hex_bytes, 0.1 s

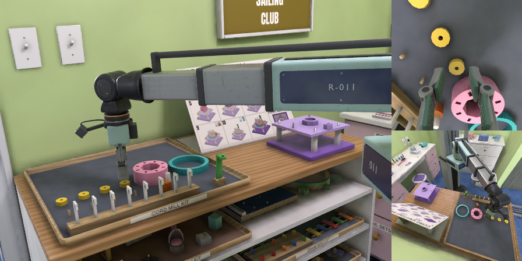R -211 371 919, 0 100 0, -18 0 98, 37. Base. Camera 421, -1 28 96, 100 5 0

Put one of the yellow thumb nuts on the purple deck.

8018008448008008009DF800800800
